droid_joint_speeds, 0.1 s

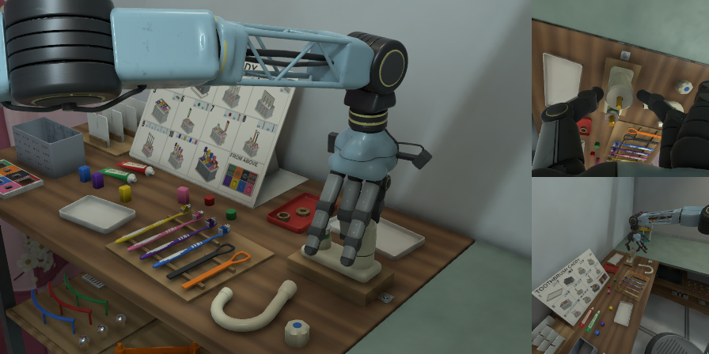R joints 45 74 68 67 113 -76 -19, 880 -229 125, 2 -1 -100, -82 -58 -1, 57, tips 0 -41 176, 30 124 157, 0 39 178, -30 125 157. Torso joints 550. Camera 347 -1058 683, 36 83 -44, 92 -40 0

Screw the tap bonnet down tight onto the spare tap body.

[0.02, 0.09, 0.14, -0.03, -0.12, -0.09, -1.54, 0.63, 0.000, 0.000, 0.000, 0.000, 0.000, 0.000, 0.000, 0.000, 0.000, 0.000, 0.000, 0.000, 0.000]
